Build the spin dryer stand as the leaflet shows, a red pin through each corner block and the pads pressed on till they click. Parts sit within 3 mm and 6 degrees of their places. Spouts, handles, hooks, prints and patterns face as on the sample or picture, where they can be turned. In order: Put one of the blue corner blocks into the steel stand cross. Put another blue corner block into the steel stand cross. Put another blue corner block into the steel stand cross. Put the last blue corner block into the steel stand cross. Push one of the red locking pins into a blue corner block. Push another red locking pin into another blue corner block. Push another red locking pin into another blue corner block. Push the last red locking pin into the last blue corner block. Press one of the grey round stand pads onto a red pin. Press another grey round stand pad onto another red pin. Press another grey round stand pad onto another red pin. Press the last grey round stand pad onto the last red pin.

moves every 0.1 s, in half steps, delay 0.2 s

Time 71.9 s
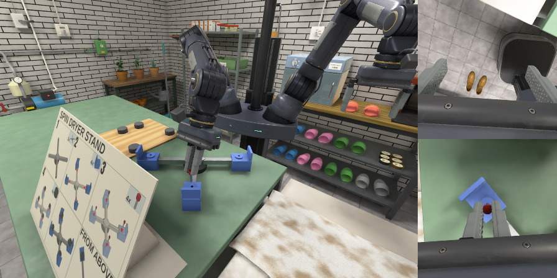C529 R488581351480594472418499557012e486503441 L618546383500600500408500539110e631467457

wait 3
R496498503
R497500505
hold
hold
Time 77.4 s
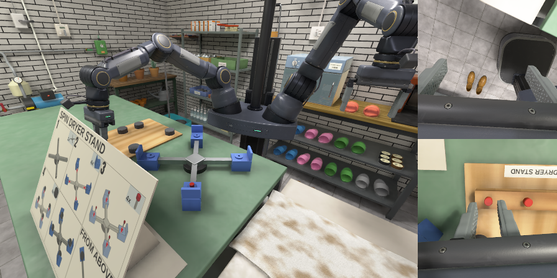C529 R403587396490599486418500557027e447509471 L617546383500600500408500539110e631467457

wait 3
R504498501
hold
R504498499
hold
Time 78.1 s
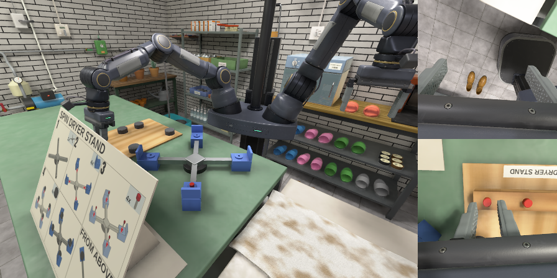C529 R404587396490598486418500557027e447509471 L617546383500600500408500539110e631467457

hold
hold
R500514502
R498530500
R498536500
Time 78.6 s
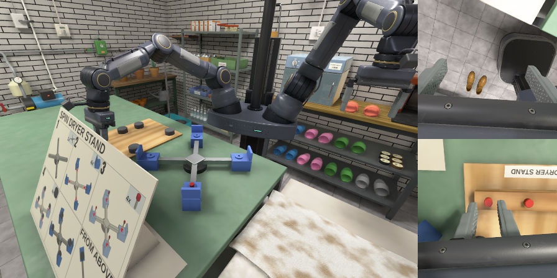C529 R404587396490598486418500557027e447510471 L617546383500600500408500539110e631467457

R500528500
R502516502
hold
hold
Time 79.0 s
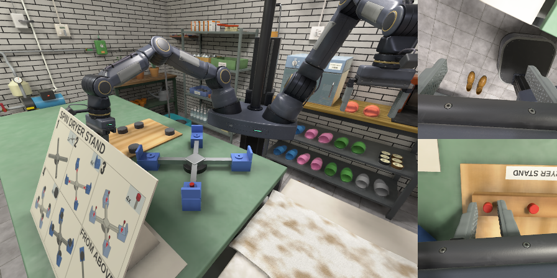C529 R404593396490598486418500557027e446512470 L617546383500600500408500539110e631467457

R500498502500500500473
hold
hold
hold
hold
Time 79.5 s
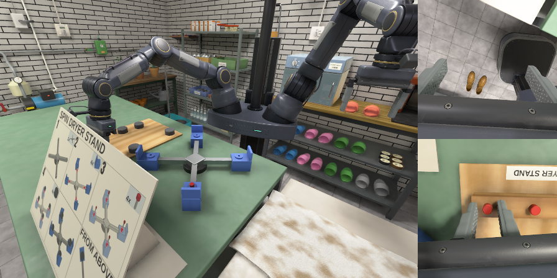C529 R403594396490598486418500557014e446513470 L617546383500600500408500539110e631467457

hold
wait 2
R502474502
R502448502
R504420501e510474508
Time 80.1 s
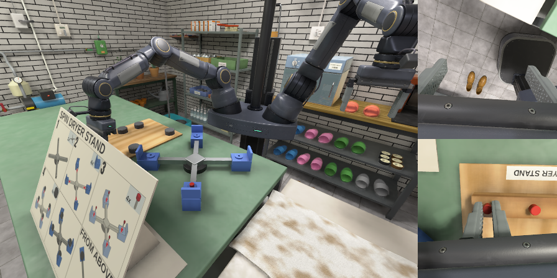C529 R404593396490599486418500557012e446512470 L617546383500600500408500539110e631467457

R514408502e514468510
R540400497e522452512
R570410494
R600440489
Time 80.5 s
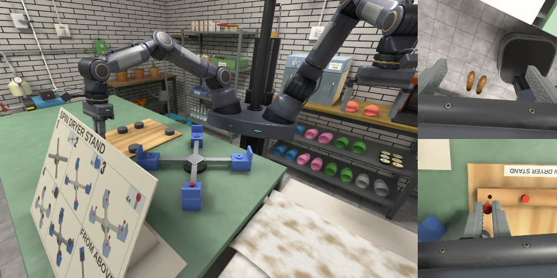C529 R407575396490598486418500557012e449504473 L617546383500600500408500539110e631467457

R620476487
R632504487
R628520488
R610538489
